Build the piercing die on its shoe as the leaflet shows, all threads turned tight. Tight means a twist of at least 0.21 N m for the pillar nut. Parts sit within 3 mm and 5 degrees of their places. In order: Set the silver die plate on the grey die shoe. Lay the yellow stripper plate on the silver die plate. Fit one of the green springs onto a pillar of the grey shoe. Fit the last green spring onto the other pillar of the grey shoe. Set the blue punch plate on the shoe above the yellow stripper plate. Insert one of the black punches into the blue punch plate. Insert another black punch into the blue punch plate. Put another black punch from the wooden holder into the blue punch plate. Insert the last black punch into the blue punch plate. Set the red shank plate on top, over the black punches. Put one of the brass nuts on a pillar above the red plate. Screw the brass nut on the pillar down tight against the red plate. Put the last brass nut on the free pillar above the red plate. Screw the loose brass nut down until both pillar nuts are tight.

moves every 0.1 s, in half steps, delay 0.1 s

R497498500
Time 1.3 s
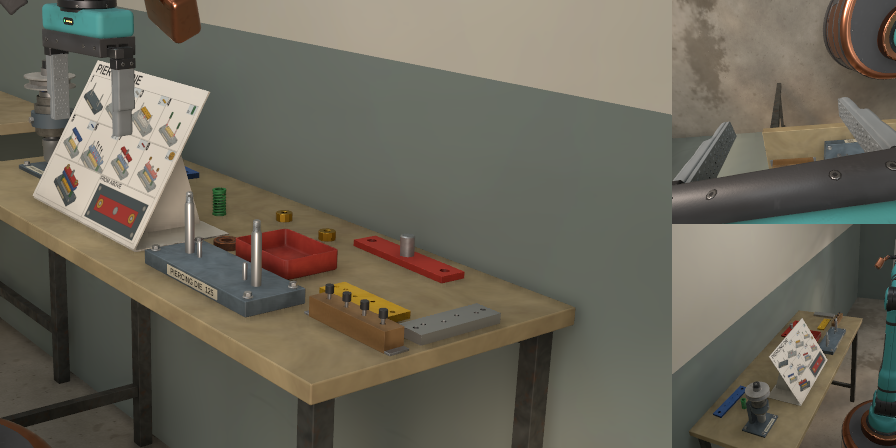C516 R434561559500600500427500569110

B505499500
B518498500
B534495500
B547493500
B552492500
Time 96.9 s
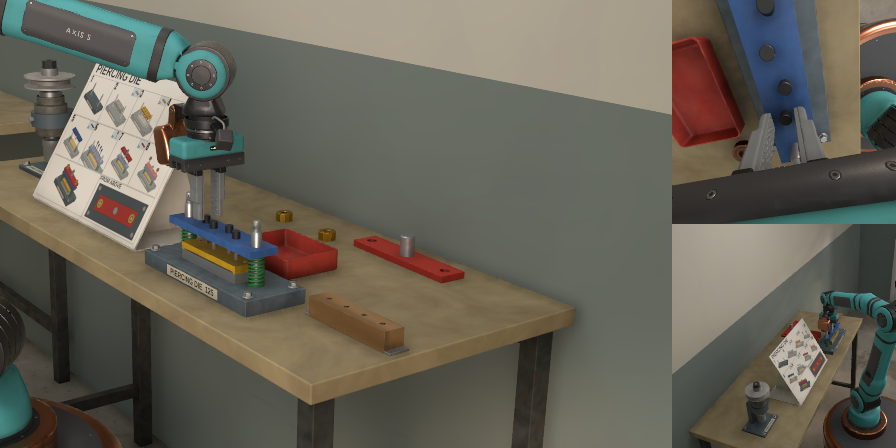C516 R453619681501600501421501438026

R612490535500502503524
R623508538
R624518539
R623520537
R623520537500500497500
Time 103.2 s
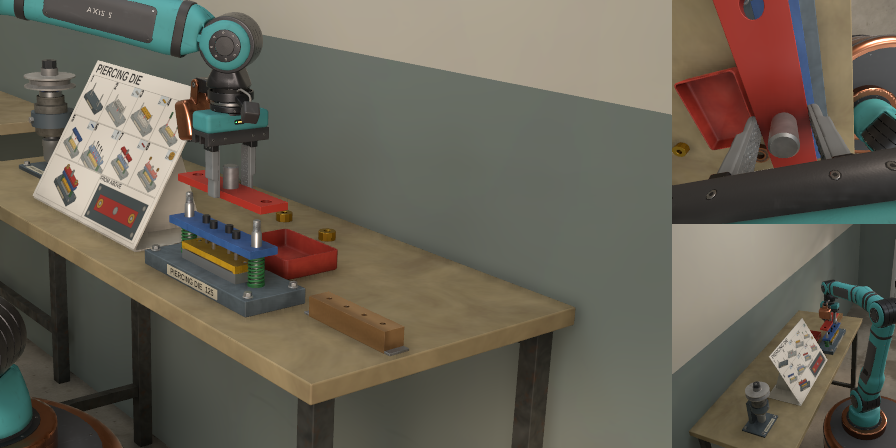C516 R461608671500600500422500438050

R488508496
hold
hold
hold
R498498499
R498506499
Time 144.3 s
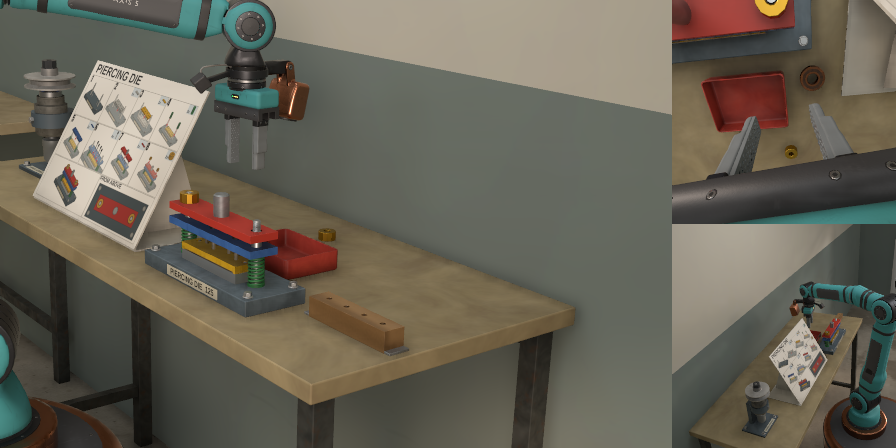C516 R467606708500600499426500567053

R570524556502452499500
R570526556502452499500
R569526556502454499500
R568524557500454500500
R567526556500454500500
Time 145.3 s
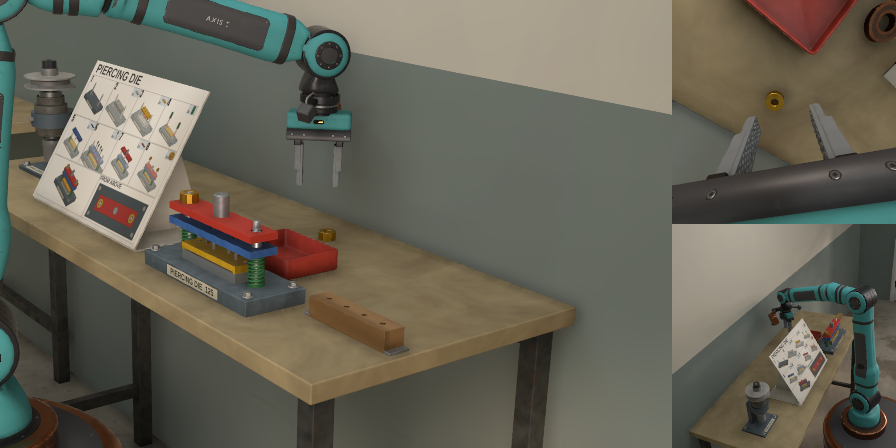C516 R496620731500600500400500500053

R519558517500460498500
R509552509500468498500
R504540503500476500500
R500526500500484500500
R498514500
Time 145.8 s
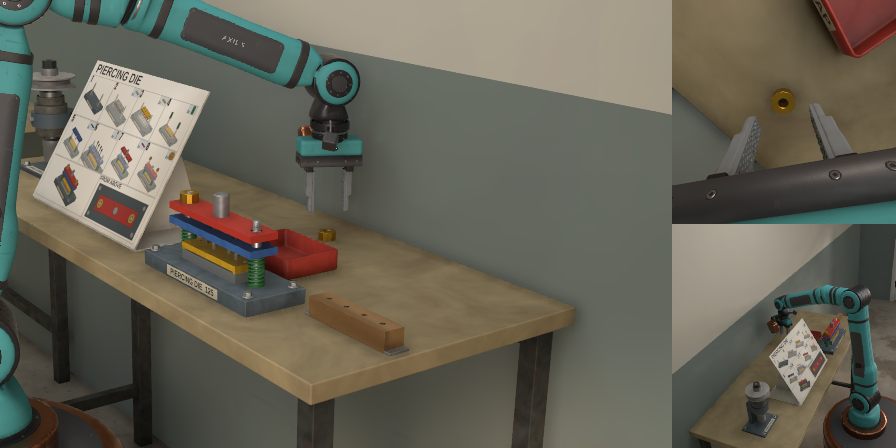C516 R500632734500600500403500474053

hold
hold
hold
R498516499
R498532499
R498546499500498500500
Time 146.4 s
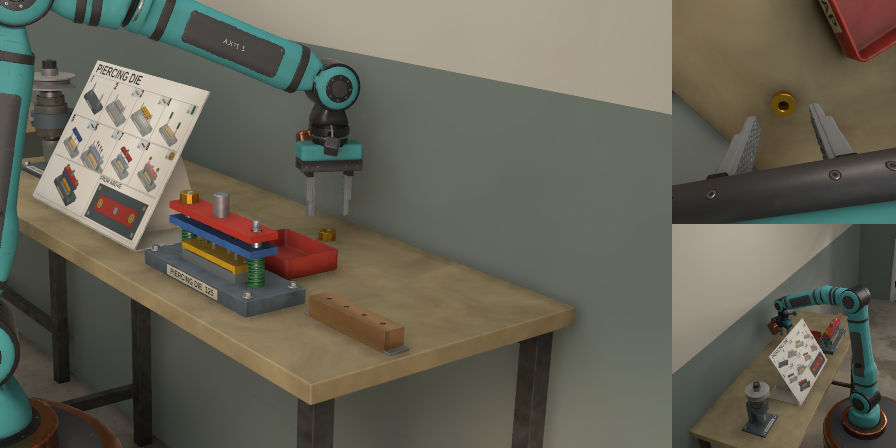C516 R500634734500600500404500472053

R498544499
R498536499
R498524499
R498512499
hold
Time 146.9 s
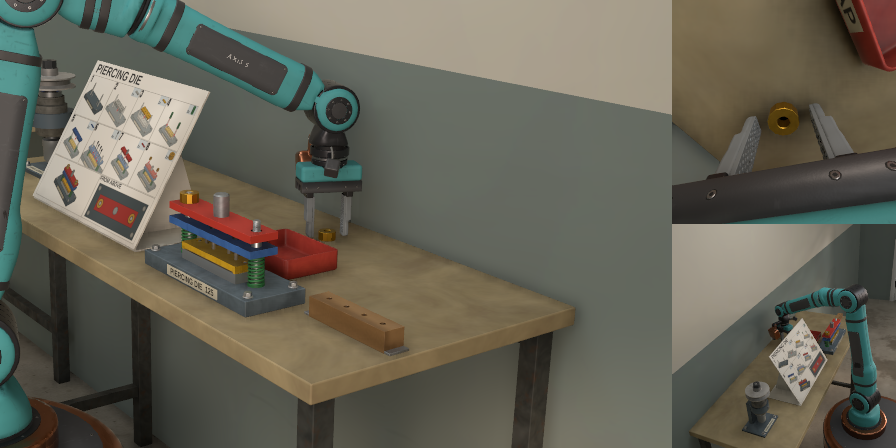C516 R500643734500600500404499471053

hold
R498496501
R498496501500500500460
R498496501500500500460
R498498499500500500460
R498498499501500498468
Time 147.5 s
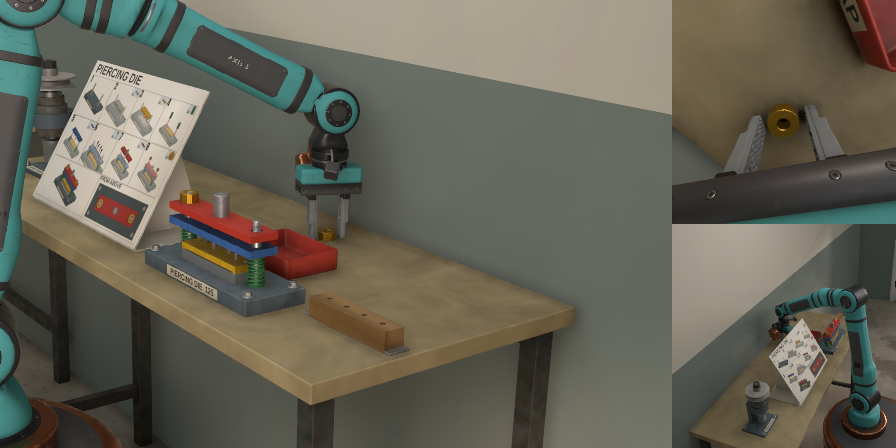C516 R500644734500600500404500471032

hold
hold
hold
hold
R497468495
R494440486500498500500
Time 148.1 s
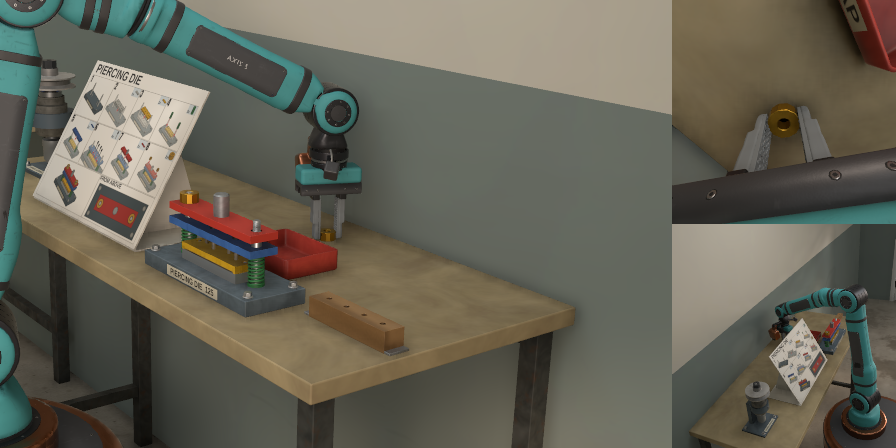C516 R500644734500600500404500471029

R484418457500490500500
R473422425500484500500
R464434396500478500500
R461446382500474500500
R460454379497472501500
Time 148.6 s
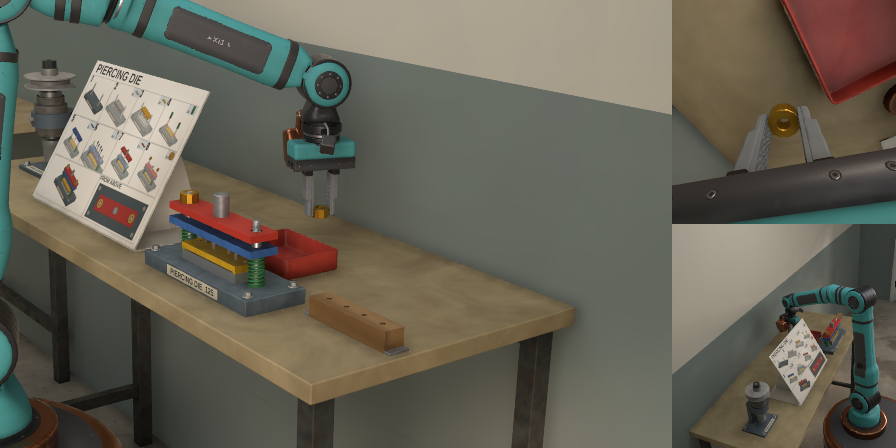C516 R496629720500600501408501461029

R460458377497472501500
R459458377497474501500
R457456376498474499500
R458456376498472499500
R459456374498472499500
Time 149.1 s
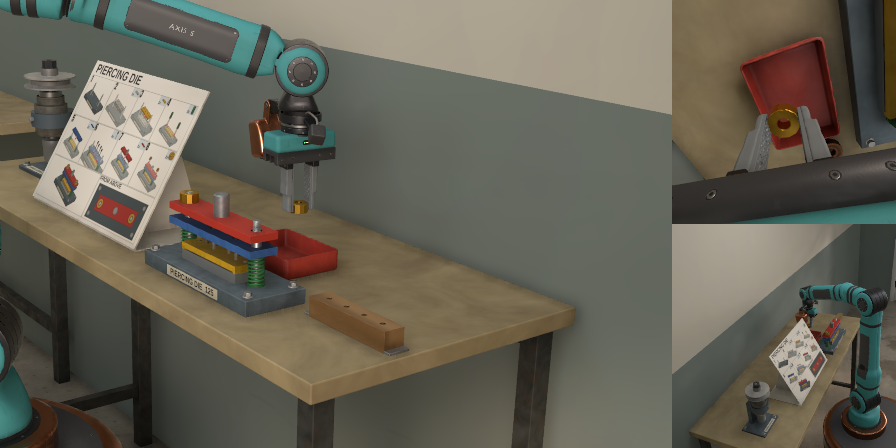C516 R487620693500600501418501443029

R460458375497472500500
R459458375499474502500
R460458378499474502500
R460460382499474501500
R464468395497476500500
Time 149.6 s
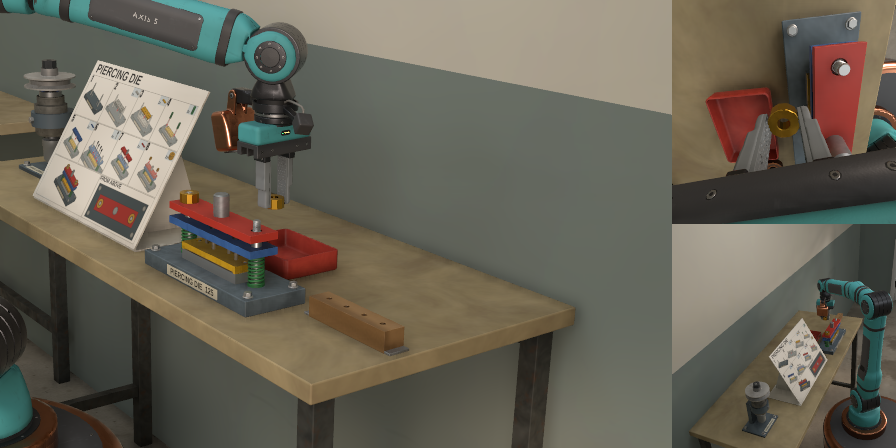C516 R479611666500600501432501427029

R471478413497480500500
R481496443497488500500
R490510467
R496514488
hold
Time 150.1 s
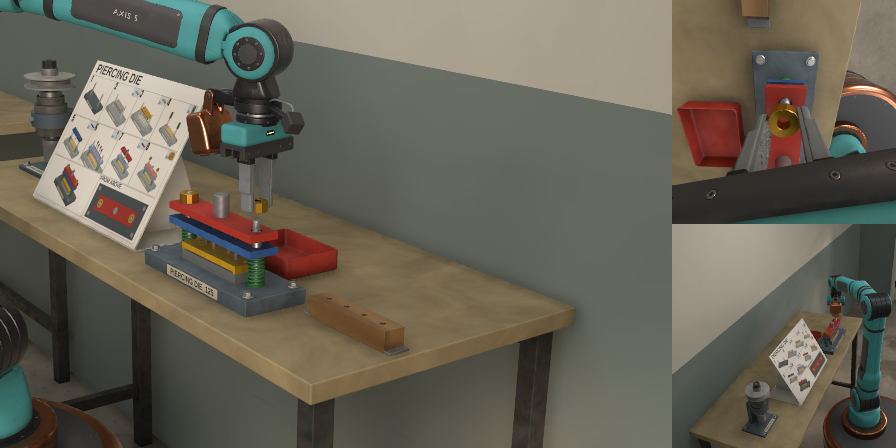C516 R474609652500600500440500420029

hold
hold
R497504500
R497510500499500498500
R497516500
R497516500
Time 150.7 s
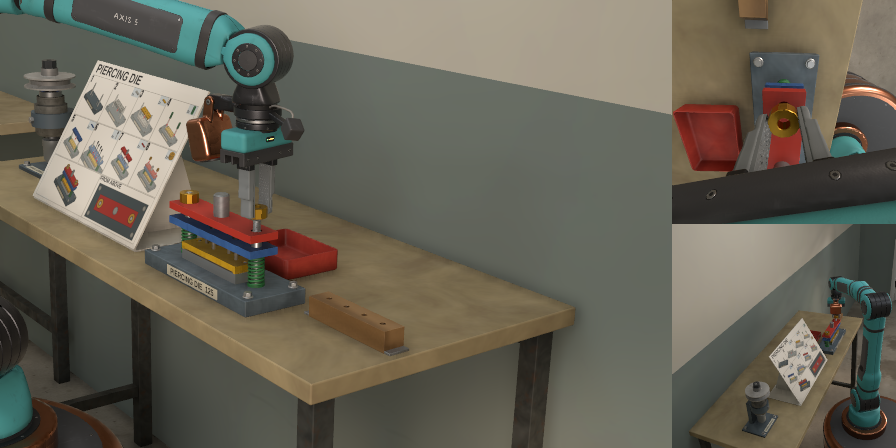C516 R474611651500600500440500420029

R497514500
R497512500
R497508500
hold
hold
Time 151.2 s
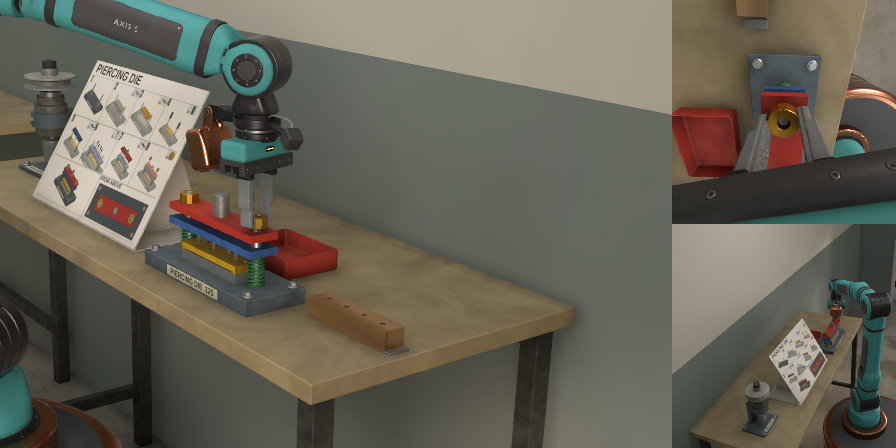C516 R474614651501600500440500420029

R497498500500544500500
R497498500500590500500
R497498500500624500500
R496498499500632500500
R497498498500632500500
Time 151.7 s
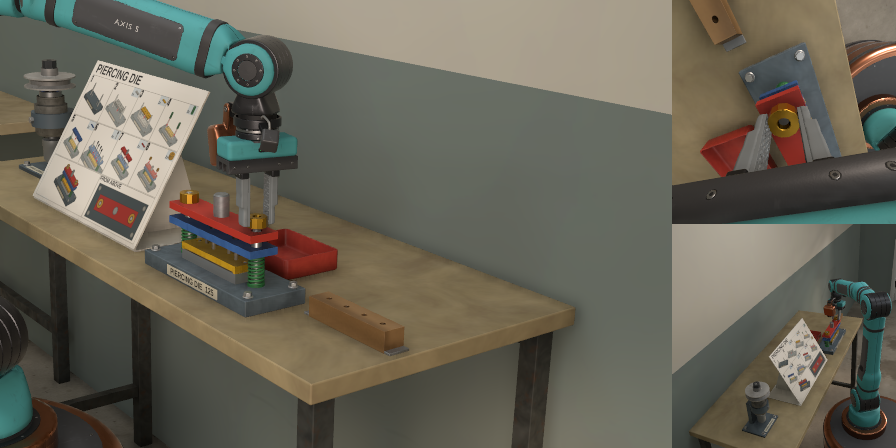C516 R474614651500600499408500461029

R496498499500632500500
R496498500500632500500
R496498498500634500500
R496498499500634500500
R495498498500634500500
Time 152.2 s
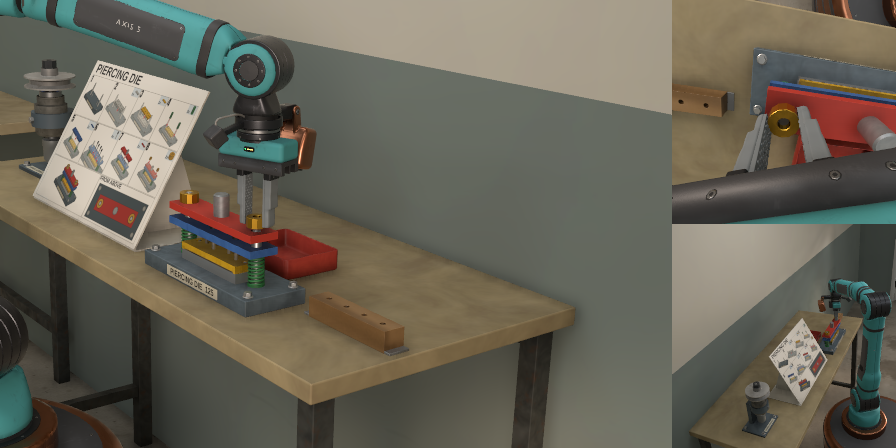C516 R474615651500600500418500558029

R494498500500632500500
R496498499500632500500
R494498499500632500500
R494498500500632500500
R494498500500632500500
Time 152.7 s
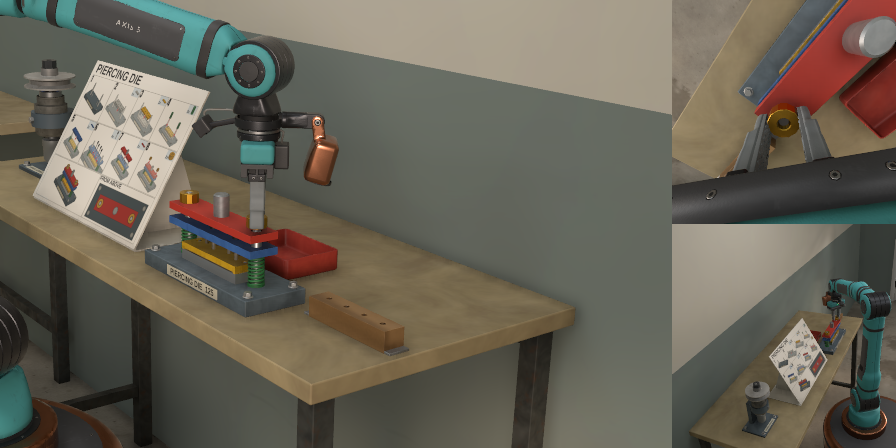C516 R475615651500600500506500600029

R494498501500634502500
R494498500501634502500
R494498502501634502500
R494498500500632503500
R494498501501632503500
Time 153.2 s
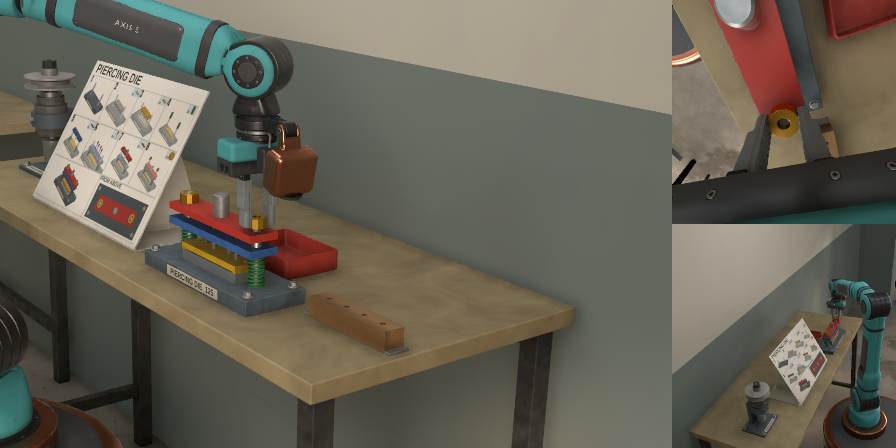C516 R474615651500600500588500547029

R495498502502632501500
R496498501500632500500
R496498502500632502500
R496498501500632502500
R496498502500634500500
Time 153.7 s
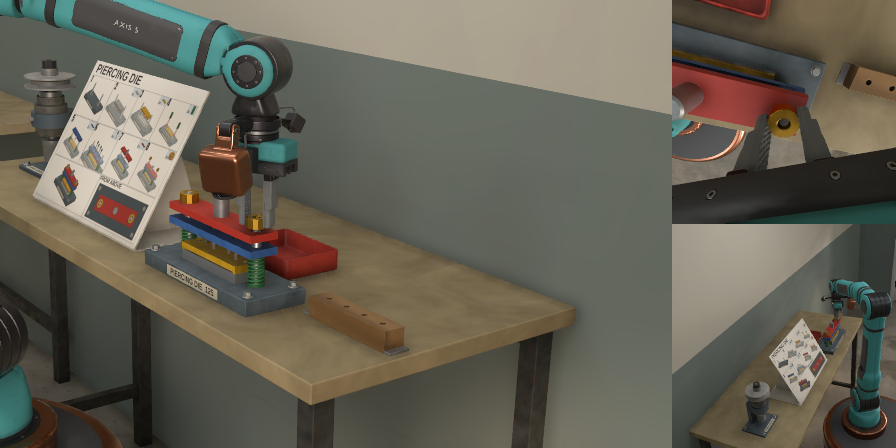C516 R474615651500600500586500450029

R496498501500634500500
R496498502500632500500
R497498501502624501500
R497498501502588501500
hold
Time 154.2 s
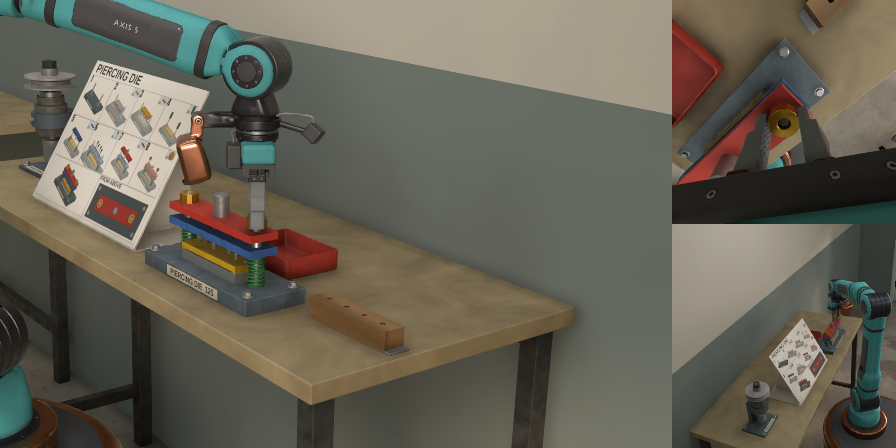C516 R474615651500600500505500400029

hold
hold
hold
R498498500500454500510
R498498500500408500500
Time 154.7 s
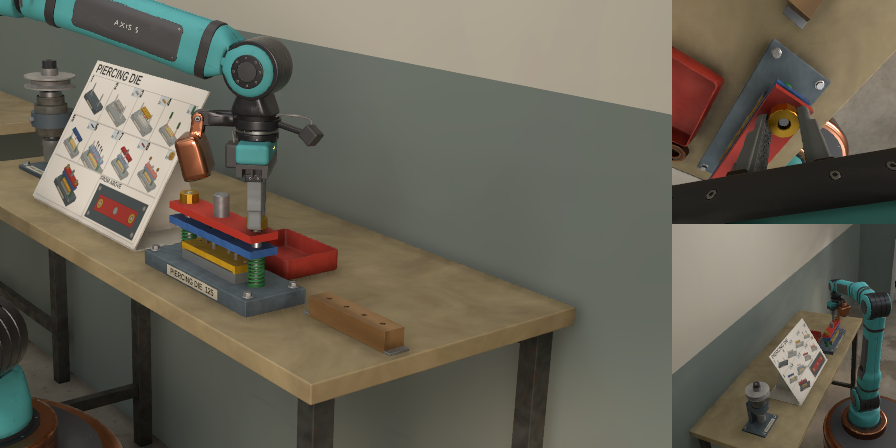C516 R474615651500600500495500400029

R496498500502372500500
R496498499502364500500
R496498499500364500500
R497498501500364500500
R497496500500364500500
